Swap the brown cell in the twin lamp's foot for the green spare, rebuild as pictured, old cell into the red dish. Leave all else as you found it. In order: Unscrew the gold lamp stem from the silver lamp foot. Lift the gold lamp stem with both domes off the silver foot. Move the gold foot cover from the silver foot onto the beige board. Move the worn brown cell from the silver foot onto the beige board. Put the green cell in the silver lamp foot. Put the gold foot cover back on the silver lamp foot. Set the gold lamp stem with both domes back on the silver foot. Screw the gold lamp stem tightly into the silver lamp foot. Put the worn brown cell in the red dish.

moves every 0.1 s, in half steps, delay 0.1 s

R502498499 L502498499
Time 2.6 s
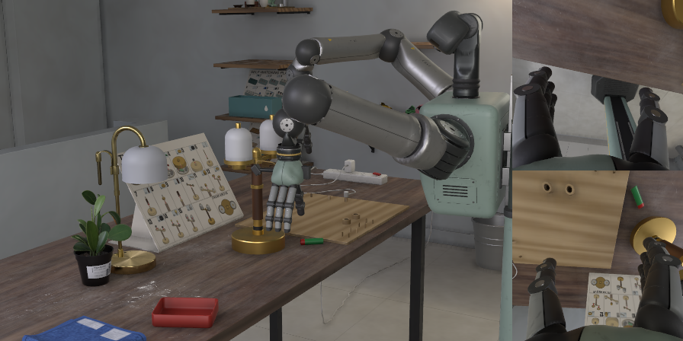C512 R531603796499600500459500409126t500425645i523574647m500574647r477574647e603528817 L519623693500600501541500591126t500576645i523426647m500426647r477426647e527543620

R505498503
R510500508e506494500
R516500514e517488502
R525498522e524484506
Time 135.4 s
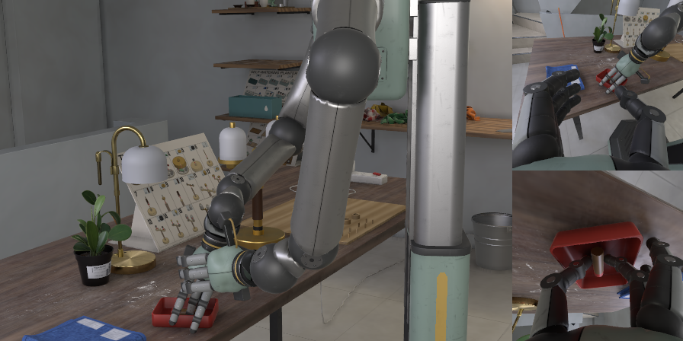C512 R462657629466594502483496402017t500482644i523577645m500517647r477577645e520576706 L475612569448526581584500554053t500536645i523466647m500466647r477466647e529518494

Rt500494500m500503499
Rt500495500
R501494502
R501486502
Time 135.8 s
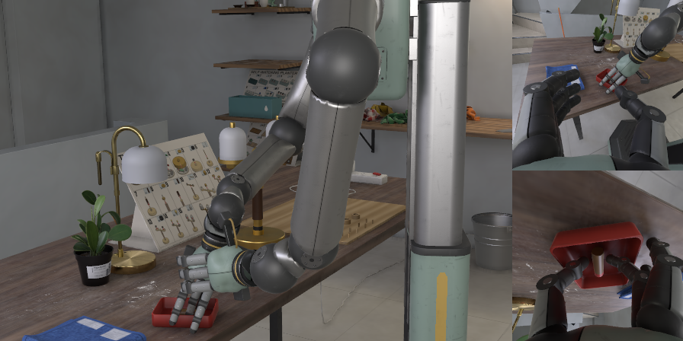C512 R462656629466594503483496402025t500477644i523577645m500520646r477577645e520576706 L475612569448526581584500554053t500536645i523466647m500466647r477466647e529518494

R502472501t500500501i500509495m500501501r500510495
R504454501t500502501i500517491r500516491
R508440500t500496501i500517491m500506501r500517491
R518432497t500492501i500513491m500509500r500516490
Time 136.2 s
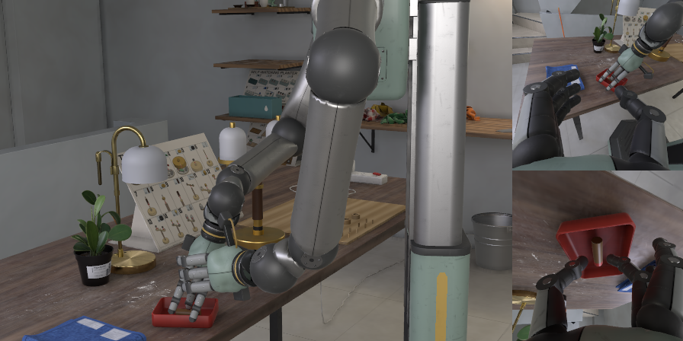C512 R463649629466594502483496401027t500476645i523588640m500521647r477587640e522577707 L474612569448526581584500554053t500536645i523466647m500466647r477466647e529518494

R530426496t500489500i500510492m500512499r500511492
R542424495t500487500i500505496m500512499
R548424495t500487500i500508493m500512500r500504496
R546428496t500487500m500512500
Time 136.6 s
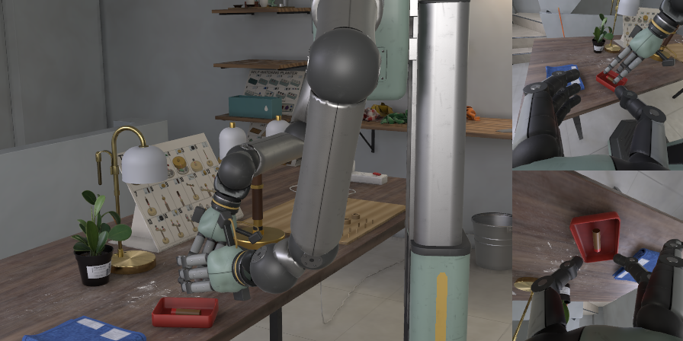C512 R470633628466594502483496402050t500466645i523598634m500533646r477600631e529579708 L475612569448526581584500554053t500536645i523466647m500466647r477466647e529518494

R538440496t500487500i500504496m500512500r500502498
R528460497t500490500m500509500
R516478500i500503497r500502498
Ri500503498r500504496
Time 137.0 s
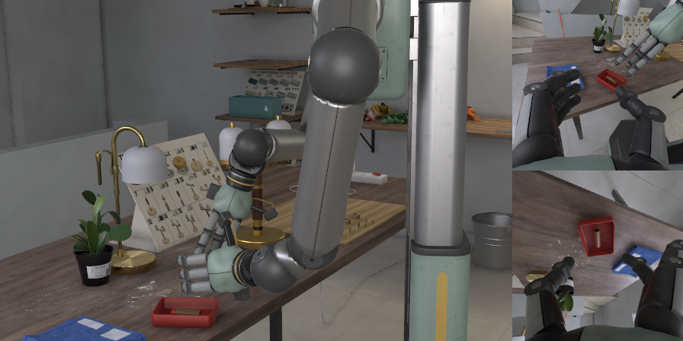C512 R477622627466594502483496402075t500453645i523600632m500546647r477599632e535581706 L475612569448526581584500554053t500536645i523466647m500466647r477466647e529518494

hold
Ri500503497r500503498
Ri500501499
Rr500504496
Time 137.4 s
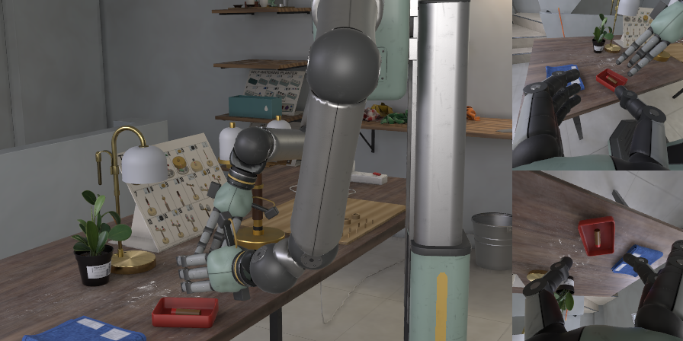C512 R477622628466594503483496402078t500451645i523602629m500547647r477600632e535581706 L474612569448526581584500554053t500536645i523466647m500466647r477466647e529518494

Rr500502498
Rr500502498
hold
hold
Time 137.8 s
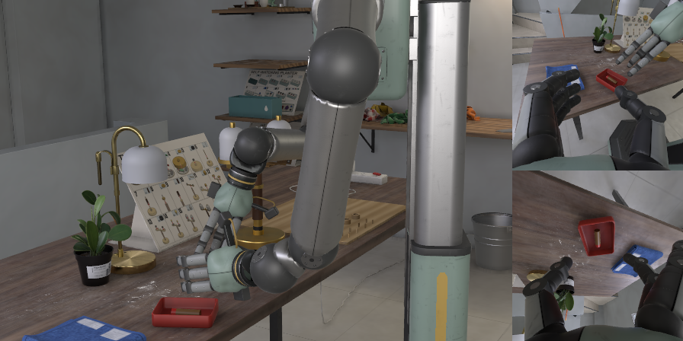C512 R477622628466594503483496402078t500451645i523602629m500547647r477602629e535581706 L475612569448526581584500554053t500536645i523466647m500466647r477466647e529518494

R502498501
hold
hold
hold
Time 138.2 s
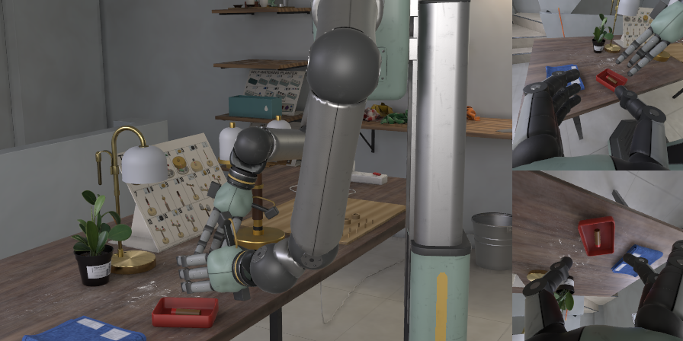C512 R477622628466594503483496402078t500451645i523602629m500547647r477603629e535581706 L475612569448526581584500554053t500536645i523466647m500466647r477466647e529518494

hold
hold
hold
hold
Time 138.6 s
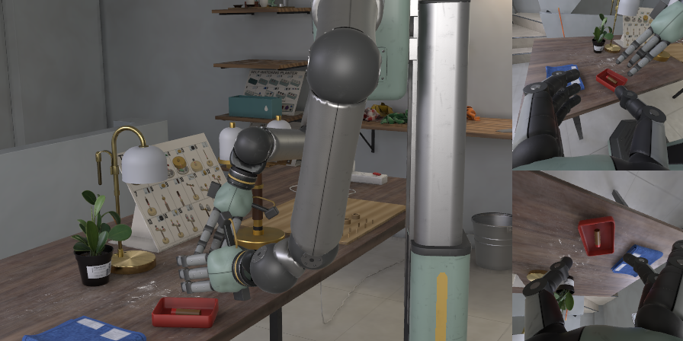C512 R477622627466594503483496402078t500451645i523602629m500547647r477603629e535581706 L475612569448526581584500554053t500536645i523466647m500466647r477466647e529518494

done
